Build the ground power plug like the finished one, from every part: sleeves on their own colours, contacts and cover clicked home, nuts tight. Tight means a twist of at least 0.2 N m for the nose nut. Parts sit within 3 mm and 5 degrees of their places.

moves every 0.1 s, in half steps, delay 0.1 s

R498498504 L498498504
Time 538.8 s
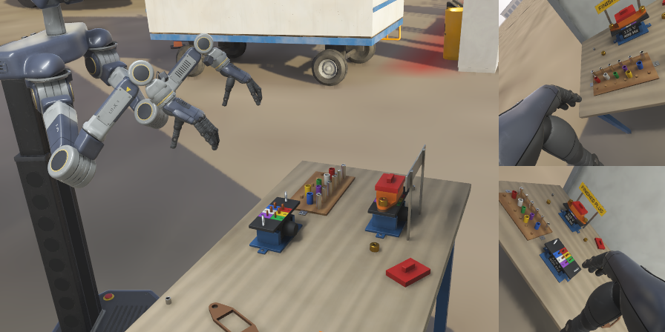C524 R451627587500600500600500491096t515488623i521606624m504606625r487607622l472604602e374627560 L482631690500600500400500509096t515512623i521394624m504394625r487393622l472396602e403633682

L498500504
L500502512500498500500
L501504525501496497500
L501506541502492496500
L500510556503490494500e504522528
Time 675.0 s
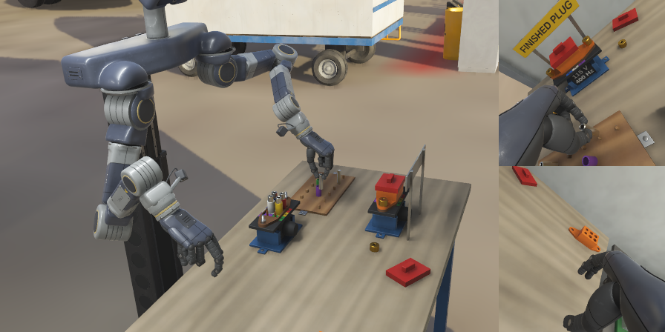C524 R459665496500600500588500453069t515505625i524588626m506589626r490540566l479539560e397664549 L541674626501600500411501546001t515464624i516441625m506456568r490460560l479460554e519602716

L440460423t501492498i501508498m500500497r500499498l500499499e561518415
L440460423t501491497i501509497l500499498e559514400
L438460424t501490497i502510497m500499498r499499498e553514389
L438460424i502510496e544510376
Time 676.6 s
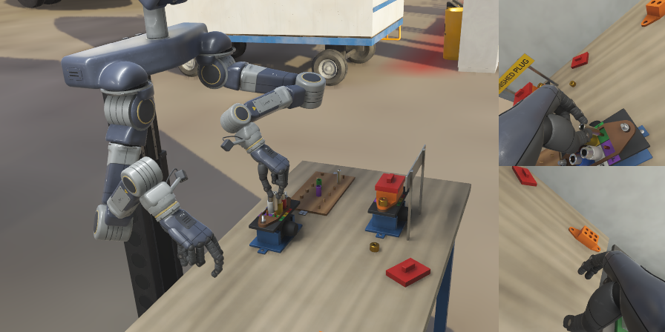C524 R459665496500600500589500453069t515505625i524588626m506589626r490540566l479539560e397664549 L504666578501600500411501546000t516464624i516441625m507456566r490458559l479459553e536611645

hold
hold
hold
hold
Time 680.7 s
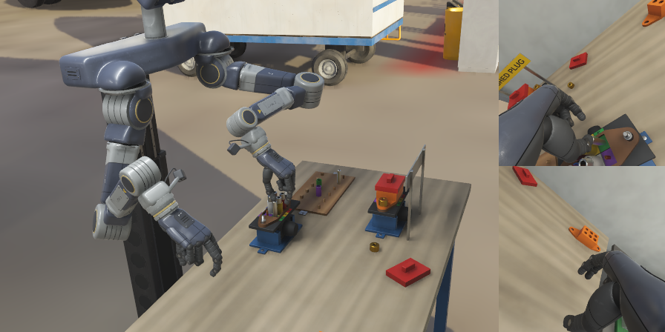C524 R459665496500600500588500453069t515505625i524588626m506589626r490540566l479539560e397664549 L508668576499600499412500547014t513473623i515432626m506456574r490460566l479461560e536613648

L505532504t504502503
L505510504e500498496
L504484507t504502502e502486495
L507456517t503502501e507474510
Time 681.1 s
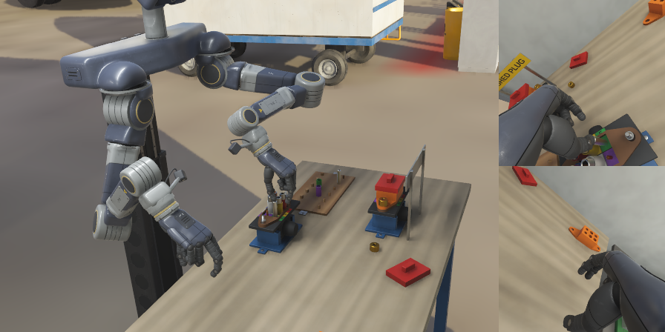C524 R459665496500600500588500453069t515505625i524588626m506589626r490540566l479539560e397664549 L508668576499600500412499547014t515474625i515432626m506456574r490460566l479461560e536612648

L512436534t500500499e513466532
L521458564t498499499e514478568
L532494588e511492603
L541514596e502498624
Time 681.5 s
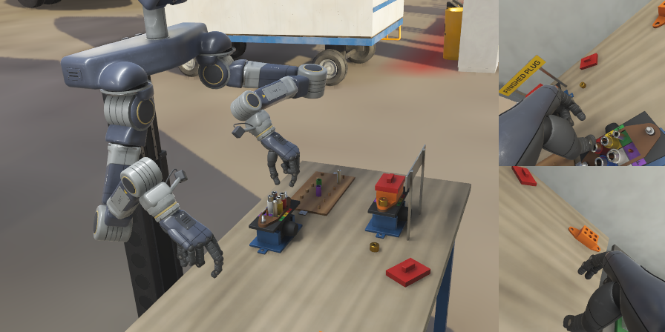C524 R459665496500600500588500453069t515505625i524588626m506589626r490540566l479539560e397664549 L513658586501600500411501547015t516474625i515432626m506456574r490460566l479461560e539607656

L542522593e491494630
L541524592e478490635
L539522593e463484636
L537522594e447482633
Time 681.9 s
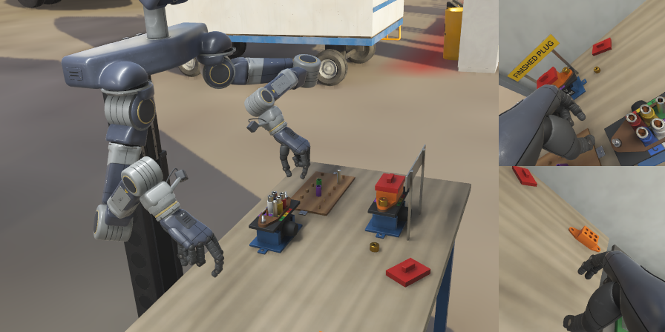C524 R460665496500600500589500453069t515505625i524588626m506589626r490540566l479539560e397664549 L522663606501600500412501547015t515474625i515432626m506456574r490460566l479461560e537606684

L539522593e435474627
L542522593e423466617
L539522593e415462603
L539524593e412462589
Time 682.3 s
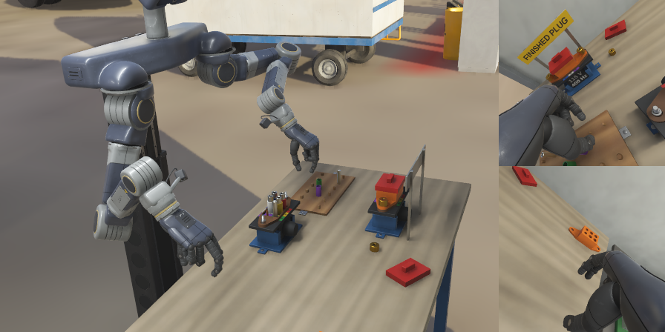C524 R459665496500600500588500453069t515505625i524588626m506589626r490540566l479539560e397664549 L531668627501600500412501547015t515474625i515432626m506456574r490460566l479461560e522600713

L541524592e412460573
L540524590e421462552
L536530583e435468540
L528546564
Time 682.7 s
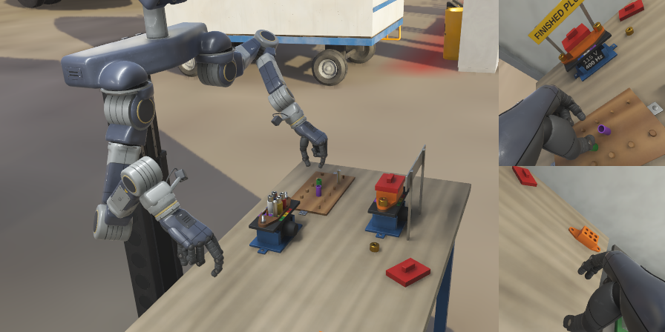C524 R459665496500600500588500453069t515505625i524588626m506589626r490540566l479539560e397664549 L540674647501600500411501547015t515474625i515432626m506456574r490460566l479461560e503591729

L519558544
L508554523
L502542508
L498522501
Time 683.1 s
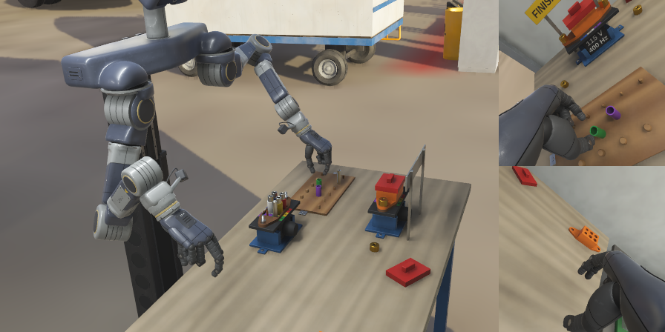C524 R460665496500600500588500453069t515505625i524588626m506589626r490540566l479539560e397664548 L544684655500600500412500547015t515474625i515432626m506456574r490460566l479461560e497595733

hold
hold
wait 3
L499500498
hold
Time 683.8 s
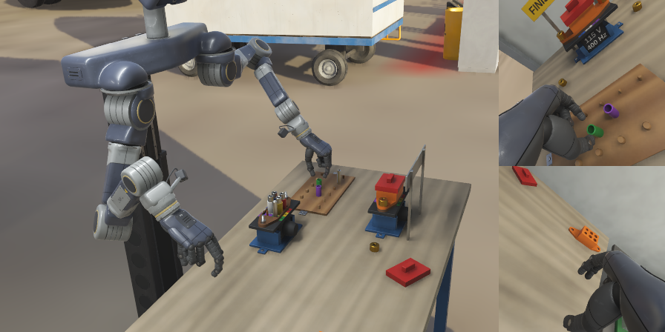C524 R459665496500600500588500453069t515505625i524588626m506589626r490540566l479539560e397664549 L544687655501600500411501547015t515474625i515432626m506456574r490460566l479461560e496599733

L497498499
hold
hold
L498510501
L498522501
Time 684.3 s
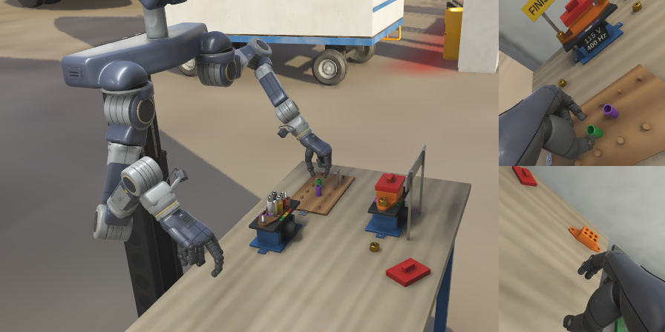C524 R459665496500600500588500453069t515505625i524588626m506589626r490540566l479539560e397664549 L544687655501600500411501546015t515474625i515432626m506456574r490460566l479461560e496599733

L498526501
L498524501
hold
L496502502
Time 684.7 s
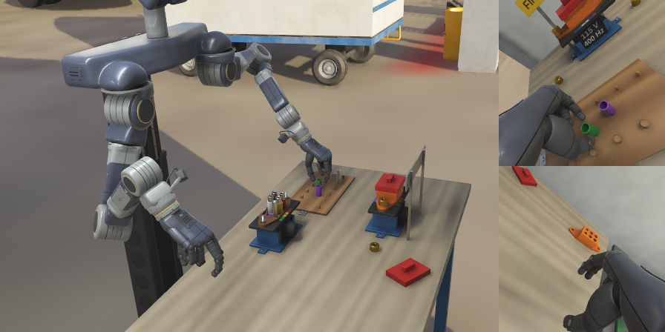C524 R460665496500600500588500453069t515505625i524588626m506589626r490540566l479539560e397664549 L544693655501600500411501546015t515474625i515432626m506456574r490460566l479461560e496604732

hold
L498500501
Lt500495500i500505500
Lt500494500
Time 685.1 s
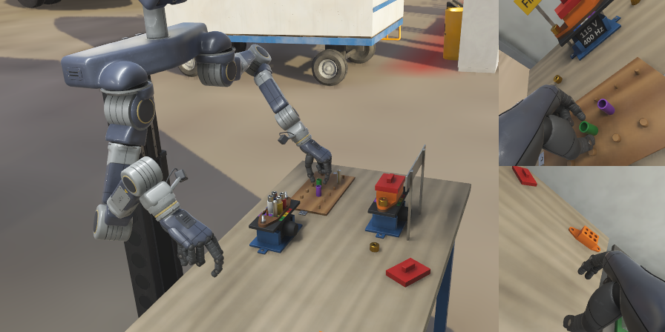C524 R459665496500600500588500453069t515505625i524588626m506589626r490540566l479539560e397664549 L544693655501600500411501546014t515474625i515432626m506456574r490460566l479461560e495605733

Lt500494500i501506500
Lt500494500i501506500
Lt500495500i501506500
Lt500496499i500504499
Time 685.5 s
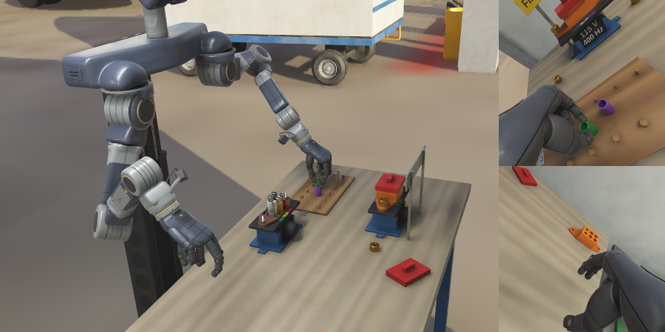C524 R459665496500600500588500453069t515505625i524588626m506589626r490540566l479539560e397664549 L544693655501600500411501547006t515468625i516438626m506456574r490460566l479461560e495605733

Lt501492497i501508497m500500498r500500498l500499498
Lt501488495i502512495m500500497r500500497l500500497
L497494499t501488496i502511496m500500497r500500497l501500497
L496472497t501487496i502512496m500500497r500500497l501500497
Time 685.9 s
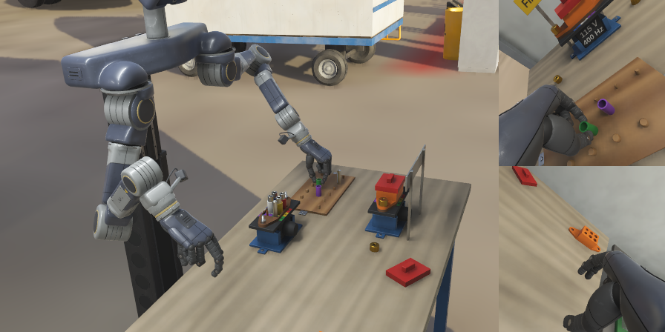C524 R459665496500600500588500453069t515505625i524588626m506589626r490540566l479539560e397664549 L544693655501600500411501546004t515467624i516440625m506456572r490460563l479461557e495605733

L494448494m500500497r500500497e512448500
L484432475m500500497r500500497l500500498
L473430451m500500497r500499497l500500498
L463440431
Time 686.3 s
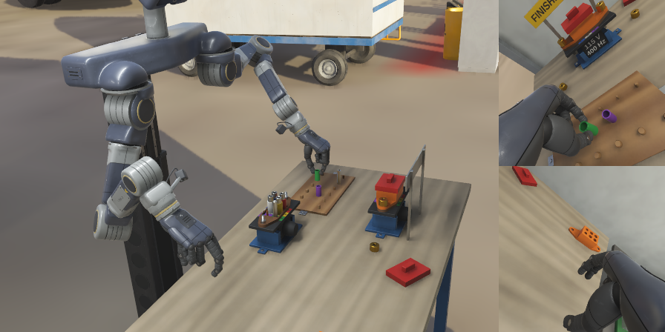C524 R459665496500600500588500453069t515505625i524588626m506589626r490540566l479539560e397664549 L542683653501600500411501546004t515467624i516440625m506456569r490460560l479461555e497596732

L456454419m500500497r500499497l500499498e564516463
L453462414
L454462411m500500497r500499498
L452462412m500499498l500499499e590536415
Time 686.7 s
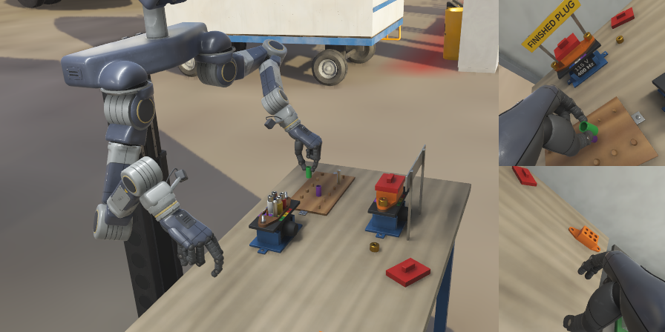C524 R459665496500600500588500453069t515505625i524588626m506589626r490540566l479539560e397664549 L532671633501600500411501546004t515467624i516440625m506456565r490459557l479460552e510599724

L452462412e591530391
L452462412e584528377
L452462412e572524368
L452462412e558516359
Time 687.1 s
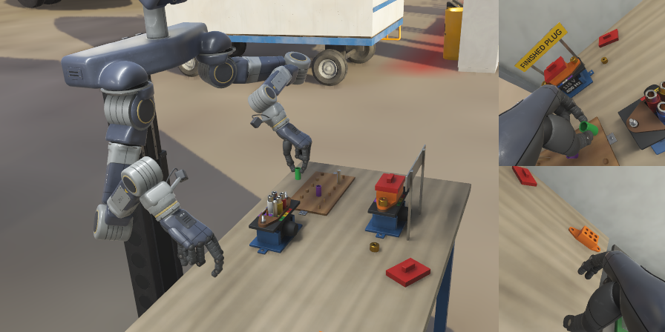C524 R460665496500600500588500453069t515505625i524588626m506589626r490540566l479539560e397664549 L522663613501600500411501546005t515467624i516440625m506455563r490458556l478459551e529607701

L452462412e542508354
L452462412e525502357
L452464412e509496361
L451472415e499486373
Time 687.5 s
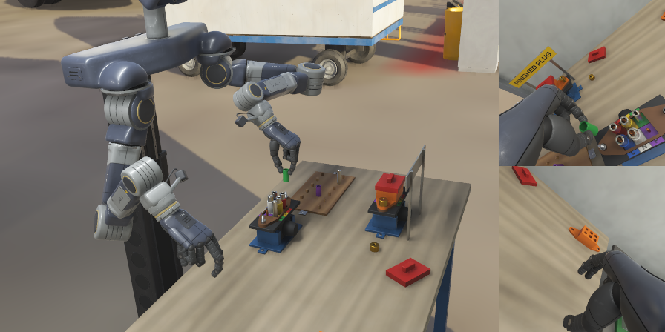C524 R459665496500600500588500453069t515505625i524588626m506589626r490540566l479539560e397664549 L512654594501600500411500546005t515467624i516440625m506455563r490458556l478459551e539609670

L455488422e493464390
L470516446e489480429
L485542472e493508470
L494544494
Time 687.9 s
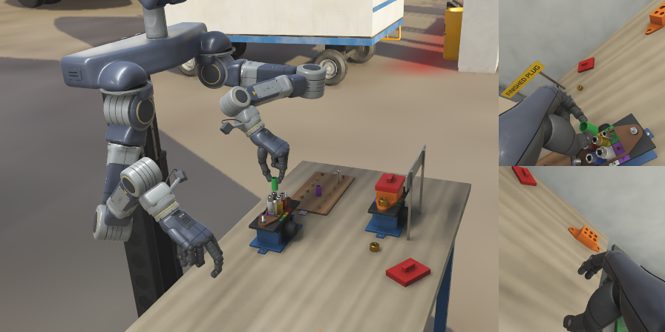C524 R459665495500600500588500453069t515505625i524588626m506589626r490540566l479539560e397664549 L505655579501600500411500546005t515467624i516440625m506455563r490458556l478459551e537604646

L499528503
L500514504
hold
Lt502487497r499499499l500499500
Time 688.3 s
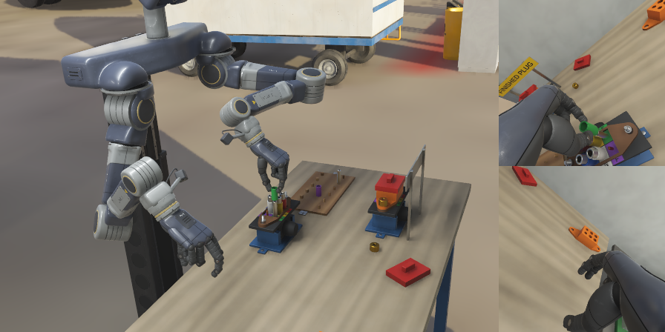C524 R459665496500600500589500453069t515505625i524588626m506589626r490540566l479539560e397664549 L504661578501600500411501546005t515467624i516440625m506455563r490458556l478459551e536608645

hold
hold
hold
hold
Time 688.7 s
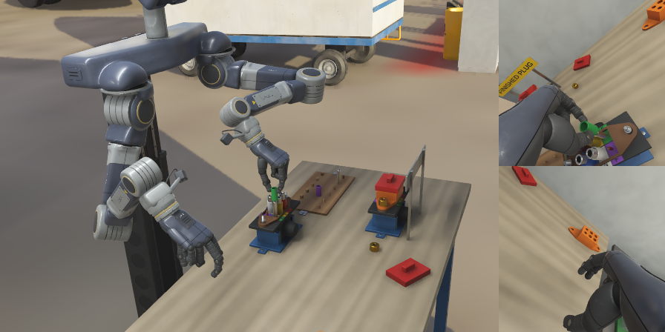C524 R459665496500600500588500453069t515505625i524588626m506589626r490540566l479539560e397664549 L504661578501600500411501546005t516467625i516440625m506455563r489457556l478458551e536608645

L498498505
hold
hold
L499500503
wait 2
L497502504
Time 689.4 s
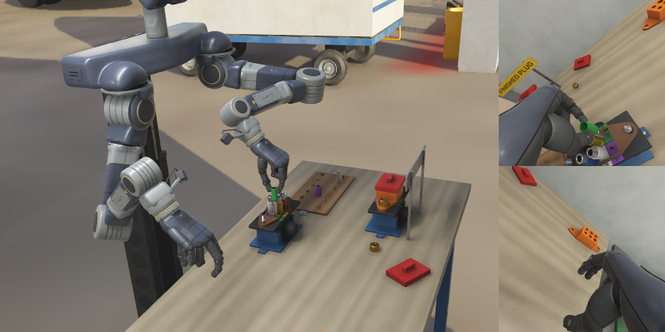C524 R459665496500600500588500453069t515505625i524588626m506589626r490540566l479539560e397664549 L504661579501600500411501546005t516467625i516440625m506455563r489457556l478458551e537608645

L496504505
L497504504
hold
L499502503
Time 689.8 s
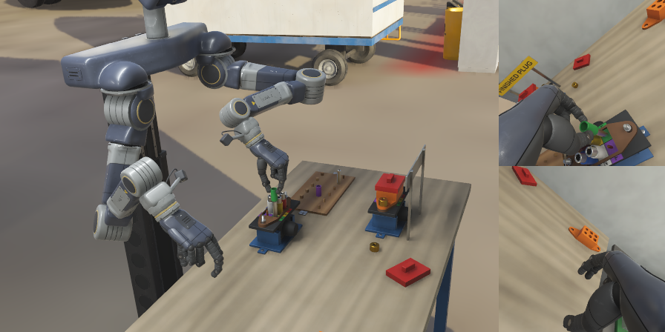C524 R459665496500600500588500453069t515505625i524588626m506589626r490540566l479539560e397664549 L504662579501600500411501547005t516467625i516440625m506455563r489457556l478458551e536608645

L499504503
L499508503
L499506503
L499502503
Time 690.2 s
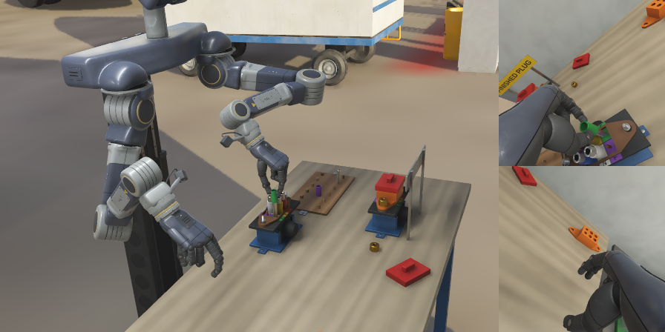C524 R459665496500600500588500453069t515505625i524588626m506589626r490540566l479539560e397664549 L504663579501600500412501547005t516467625i516440625m506455563r489457556l478458551e536609645

hold
hold
L499516503
L499532503
L499538503e499512503
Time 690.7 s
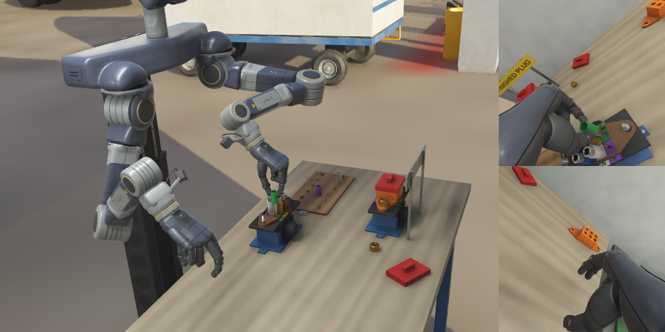C524 R459665496500600500588500453069t515505625i524588626m506589626r490540566l479539560e397664549 L504665579501600500411501547005t516467625i516440625m506455563r489457556l478458551e536610646

L497536504e498510501
L499526503
L499516503
L499510503
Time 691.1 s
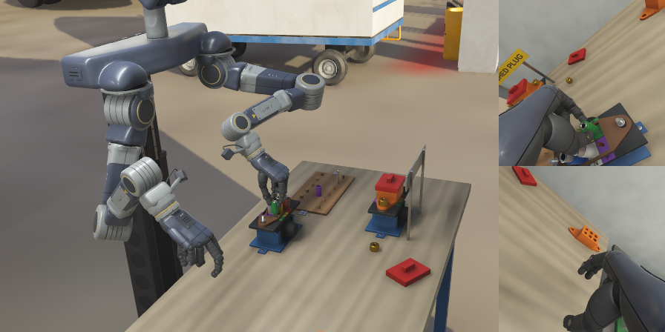C524 R459665496500600500588500453069t515505625i524588626m506589626r490540566l479539560e397664549 L504672579501600500412501547005t516467625i516440625m506455563r489457556l478458551e536613646

L499508503
L499506503
hold
hold
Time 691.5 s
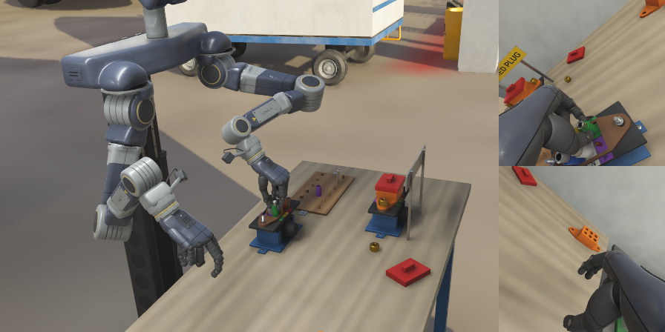C524 R459665496500600500588500453069t515505625i524588626m506589626r490540566l479539560e397664549 L504674579501600500411501546005t516467625i516440625m506455563r489457556l478458551e535614646

hold
L498500501t501493498i500506498
L498502501t499500500i500501500
L499502503t500502500i500499500
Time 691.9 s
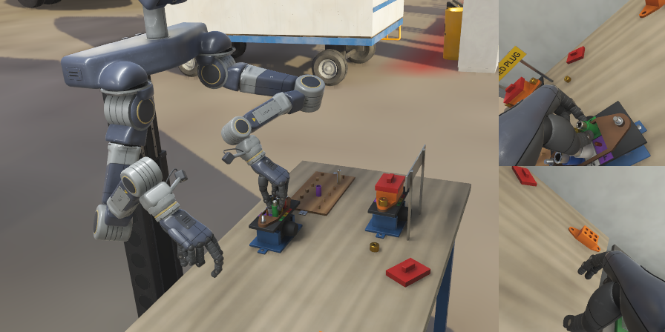C524 R459665496500600500588500453069t515505625i524588626m506589626r490540566l479539560e397664549 L504675579501600500411501546005t516467625i516439625m506455563r489457556l478458551e535614646

L499502503t500503500i500498500
L499500503t500503500i500496500
L499492503t500506500i500494500m500500502r500501502l500501501
L497470504i500496500m500499504r501503503l501502505
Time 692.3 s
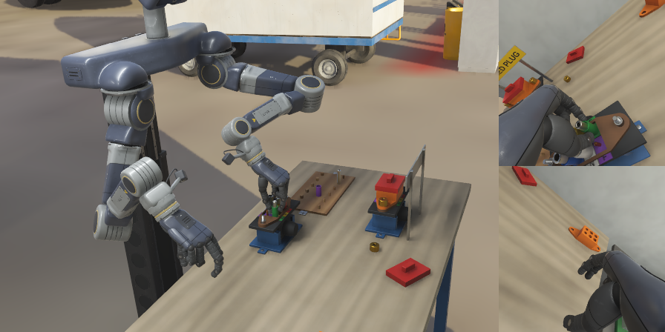C524 R459665496500600500588500453069t515505625i524588626m506589626r490540566l479539560e397664549 L504675579501600500411501546011t516471625i516435626m506455563r489457556l478458551e535614646

L500444504t500503500m500500506r500502506l501501503e508472502
L508428514500502500500i499500500m500500506r500501504l501502503e512460514
L515424528500508500500m500501503l501502503e517458541
L534448554500514500500m500502504r500500502e521462589
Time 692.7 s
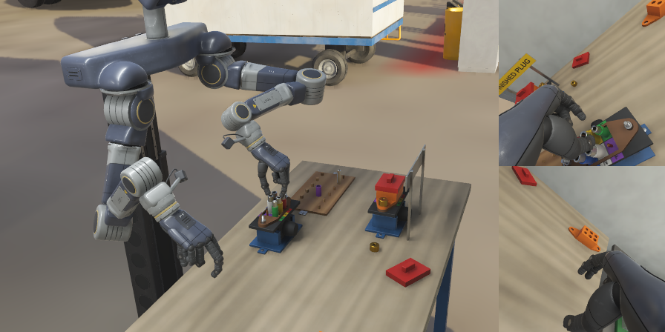C524 R459665496500600500588500453069t515505625i524588626m506589626r490540566l479539560e397664549 L505662581501600500412501548016t516475625i515432626m507455570r490460561l478461555e537609647

L551478577500520500500m500501504r500500502e515470637
L558500589500522500500r500500502l500500502e499478666
L559510591500524500500r500500502e476480677
L559514591500524500500r500500502e452474679
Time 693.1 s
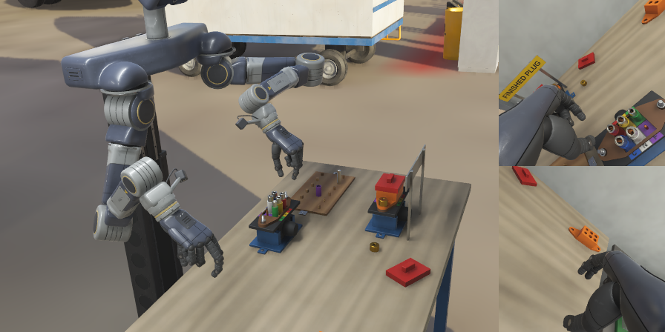C524 R460665496500600500589500453069t515505625i524588626m506589626r490540566l479539560e397664549 L516658597501600500421501561016t516475625i515432626m507456574r490460564l479462558e539602674

L559514591500522500500r500500502l500499501e430468668
L559514591500522500500e414456643
L559514588500524500500
L559516588500524500500
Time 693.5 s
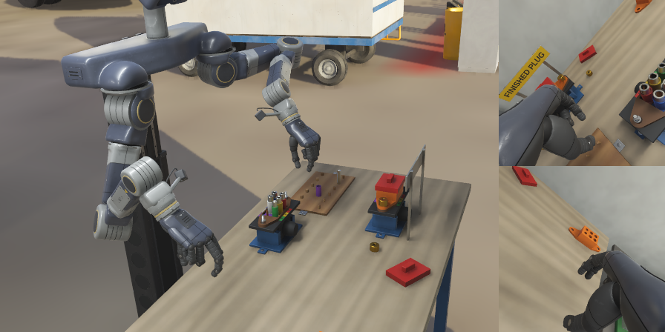C524 R459665496500600500588500453069t515505625i524588626m506589626r490540566l479539560e397664549 L530662617500600500433500574016t516475625i515432626m507456574r490460566l478461560e525595710

L558514587500524500500
L552512579500522500500
L548508567500518500500e463452516
L546508564499516498500e461508528
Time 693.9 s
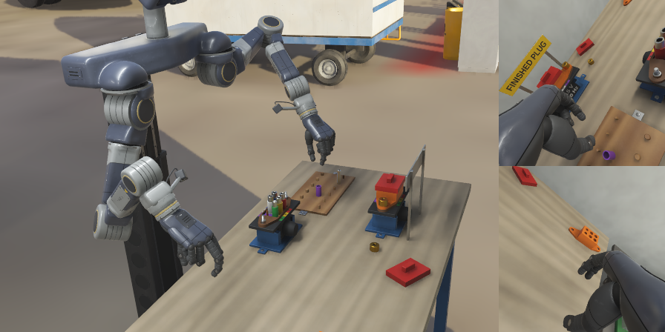C524 R459665496500600500588500453069t515505625i524588626m506589626r490540566l479539560e397664549 L542665635500600501446500584016t516475625i515432626m507456574r490460566l478461560e509578723

L545510566499518498500e453564544
L545510571500520500500e456584540
L547516574500522500500
L550522575500524500500
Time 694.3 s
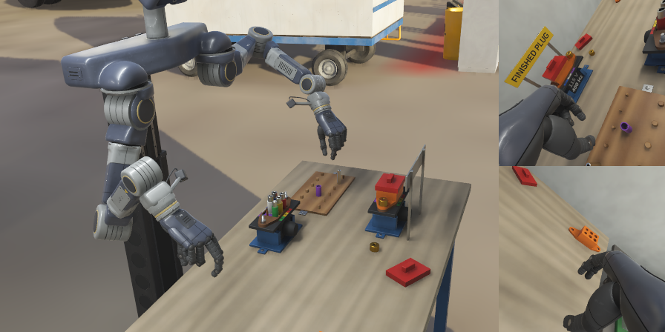C524 R459665496500600500588500453069t515505625i524588626m506589626r490540566l479539560e397664549 L553667650500600500457500590016t516475625i515432626m507456574r490460566l478461560e499588731

L542540564500520500500
L529560546502514499500e505558493
L516562525502508499500e509542491
L506550511e507530492
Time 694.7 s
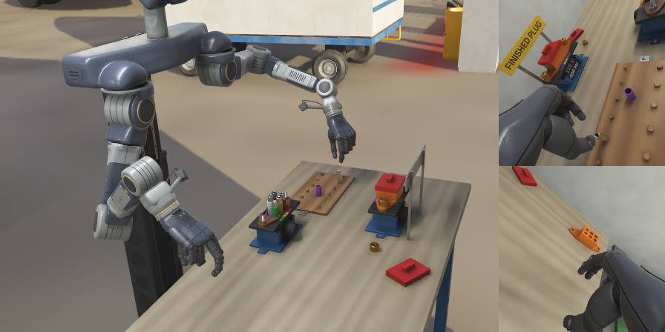C524 R460665496500600500588500453069t515505625i524588626m506589626r490540566l479539560e397664549 L561678663500600500469500595016t516475625i515432626m507456574r490460566l478461560e496604732

L499528503501502497500e503516496
hold
L497500499
hold
